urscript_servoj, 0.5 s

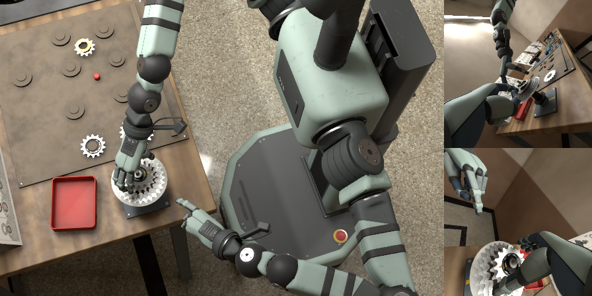R joints 130 14 55 103 27 -6 -32, 495 54 996, -7 12 -99, 75 66 2, 81, tips 12 -7 104, 18 86 105, 3 86 105, -10 87 102. L joints 125 91 53 133 24 -11 -97, 415 190 980, 27 -39 -88, -50 72 -48, 0, tips 27 -65 79, 24 -92 102, 4 -34 54, -8 -32 49. Torso joints 696. Base. Camera 500 597 2453, -13 -35 -93, -95 31 1
servoj([2.2613, 0.2404, 0.9656, 1.7921, 0.4723, -0.1095, -0.5601]) # right
rq_move(0) # right
set_thumb([0.012, -0.007, 0.104]) # right
set_index([0.018, 0.086, 0.105]) # right
set_middle([0.003, 0.086, 0.105]) # right
set_ring([-0.010, 0.087, 0.102]) # right
servoj([2.1791, 1.5801, 0.9330, 2.3221, 0.4235, -0.1902, -1.6891]) # left
rq_move(255) # left
set_thumb([0.027, -0.065, 0.079]) # left
set_index([0.024, -0.092, 0.102]) # left
set_middle([0.004, -0.034, 0.054]) # left
set_ring([-0.008, -0.032, 0.049]) # left
set_torso([0.696])
set_base([0.000, 0.000, 0.0000])

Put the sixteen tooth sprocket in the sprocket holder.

servoj([2.2200, 0.2647, 0.8828, 1.6575, 0.2207, -0.4329, -1.1285]) # right
set_thumb([0.012, -0.007, 0.105]) # right
set_index([0.017, 0.086, 0.105]) # right
set_middle([0.003, 0.087, 0.105]) # right
servoj([2.1792, 1.5818, 0.9331, 2.3218, 0.4243, -0.1915, -1.6902]) # left
set_thumb([0.028, -0.066, 0.080]) # left
set_ring([-0.008, -0.032, 0.050]) # left
set_base([0.000, 0.000, -0.0001])
